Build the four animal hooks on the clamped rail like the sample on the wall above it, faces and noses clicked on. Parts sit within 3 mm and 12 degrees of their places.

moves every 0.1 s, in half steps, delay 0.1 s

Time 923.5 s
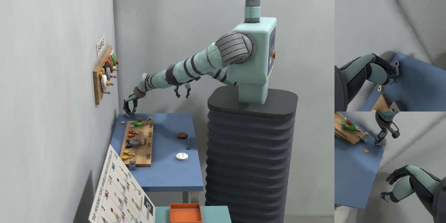C522 R522677745500600500405500533031t512517604i520561605m505561605e612662741 L456692726500600500597500475006t512472606i519454603m505454604e513623658

hold
hold
hold
hold
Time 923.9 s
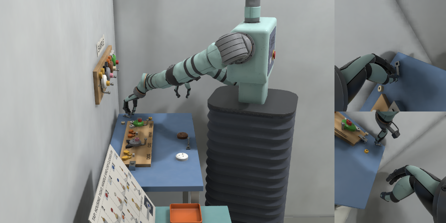C522 R522677746500600500405500533031t512517604i520561605m505561605e612662741 L456692726500600500597500475005t512469606i519452604m506452605e513623658

L502480498
L503458495e472490471
L505432483502496500500e456490446
L509418462500492500500e454496426
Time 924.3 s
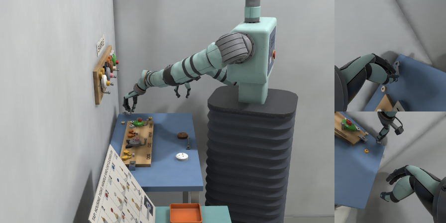C522 R522677746500600500405500533031t512517604i520561605m505561605e612662741 L456687725500600500597500475005t512469606i519452604m506451605e510622655

L517436425500486500500e465522405
L523462393500480500500e484542389
L526482376500476498500e498546388
L526494374500476498500
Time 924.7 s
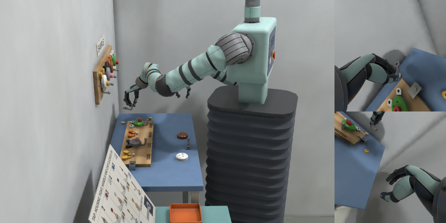C522 R522677745500600500405500533031t512517604i520561605m505561605e612662741 L460675708499600501599501487005t512469606i519452604m506451605e502627634

L526498376498476498500
L526498378498476498500
L526500376498474500500e527524403
L528500376498474500500e530516404
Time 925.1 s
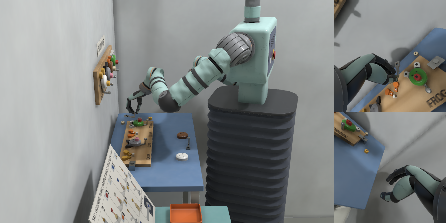C522 R522677745500600500405500533031t512517604i520561605m505561605e612662741 L465675681500600501600500505005t512469606i519452604m506451605e506635611

L528498376498476498500e536512407
L528500376498476498500e541506408
L526500376498474498500e545498407
L526498378498474498500e547488409
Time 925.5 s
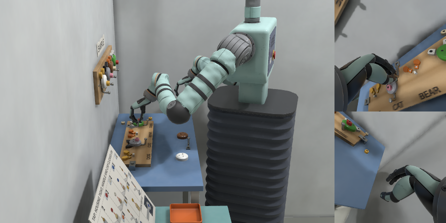C522 R522677745500600500405500533031t512517604i520561605m505561605e612662741 L471675654500600501597500523005t512469606i519452604m506451605e514638590

L526498378498476500500e549478409
L528502378498476500500e551470410
L527512382498476498500
L524520395500478498500
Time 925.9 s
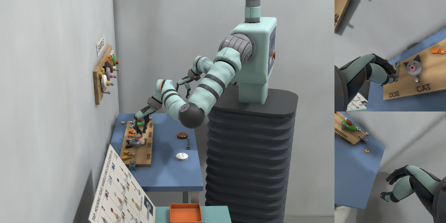C522 R522677745500600500405500533031t512517604i520561605m505561605e612662741 L477676628499600500592500540005t512469606i519452604m506451605e525633569

L516526429500486500500
L509526465498494500500
L504516489
L500502500498498500500
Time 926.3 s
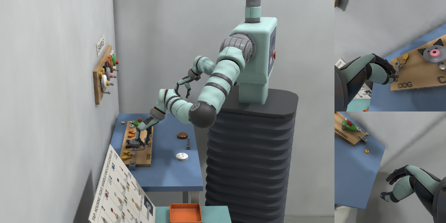C522 R522677745500600500405500533031t512517604i520561605m505561605e612662741 L480681614500600500588500548005t512469606i519452604m506451605e533628559

hold
L502496502
hold
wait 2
L503496504
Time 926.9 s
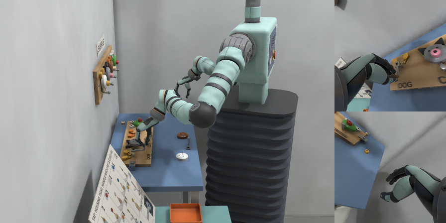C522 R522677745500600500405500533031t512517604i520561605m505561605e612662741 L480682614500600500588500548005t512469606i519452604m506451605e533629559

hold
hold
hold
L498498500503500493500
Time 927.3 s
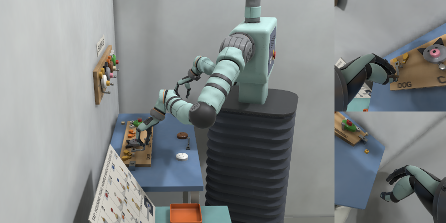C522 R522677745500600500405500533031t512517604i520561605m505561605e612662741 L480682615500600500588500548005t512469606i519452604m506451605e533629559

L496500501503500485500
L496500501503500483500
L496498501503500485500
L498500500
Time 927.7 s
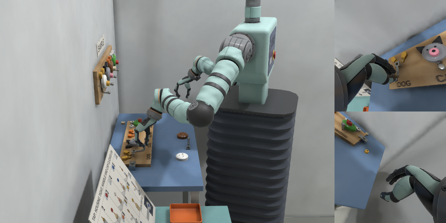C522 R522677745500600500405500533031t512517604i520561605m505561605e612662741 L479682615511599502587489548005t512469605i519452604m506451605e531628560

L500502500
L502504502
L502508502
L502508500
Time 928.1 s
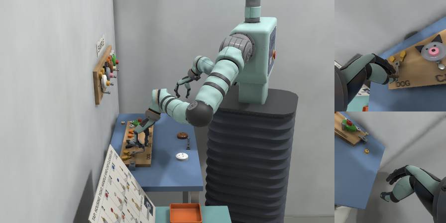C522 R522677745500600500405500533031t512517604i520561605m505561605e612662741 L479684615512599503587488548005t512469605i519452604m506451605e531628560

L502504500
hold
hold
hold
L506510501500502510500t499499500i500501500m500503499
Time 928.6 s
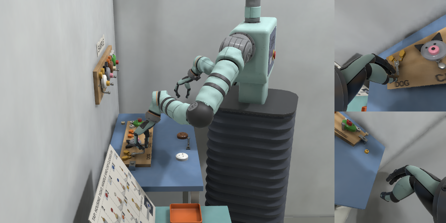C522 R522677745500600500405500533031t512517604i520561605m505561605e612662741 L479685615512599503587488548005t512469605i519452604m506451605e531629561

L511520502498502521500t500501500i500501500m500501500
L511514502499500516500i500499500m500499500
Lt500501500i500498500m500498500
Lt500501500i500497500m500497500
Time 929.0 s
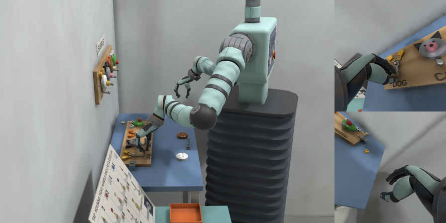C522 R522677745500600500405500533031t512517604i520561605m505561605e612662741 L479688615502600502588497547007t512471606i520452604m506451605e534631560

Lt500503500i500497500m500497500
Lt500509499i500490501m500493500
Lt501507499
L502496500t501504499i500494501
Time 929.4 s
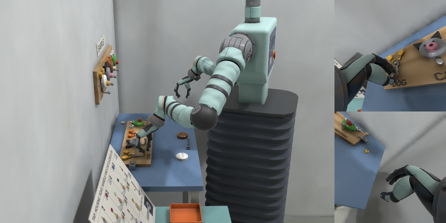C522 R522677745500600500405500533031t512517604i520561605m505561605e612662741 L480689615502600502588497548019t512476605i520444604m506445605e535631560

Li500499500m500500501
L502494500t500502500i500498501m500498501
L504486501500502500500t500508500i500493500m500493500
L509476502500506500500t500513500i500487500m500487500e496484491
